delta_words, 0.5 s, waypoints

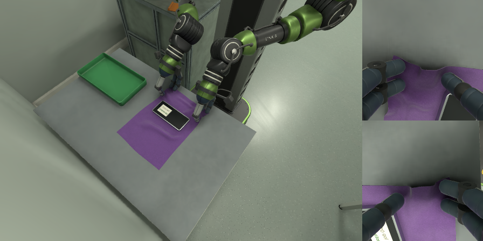R -50 598 480, -12 98 -13, 69 17 70, 38, tips 0 -29 145, 12 26 146, -12 27 147. L 76 598 367, -9 98 -15, -54 -17 -83, 39, tips 0 29 145, 12 -27 146, -12 -26 146. Base. Camera 619, 0 87 49, 100 0 0

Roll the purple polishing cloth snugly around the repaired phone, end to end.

R right 4 down 1 away 5 open 5t500501500i500505501m500504500 L right 6 down 1 away 6 tipaway 0 open 5t500500500i500496501m500494501
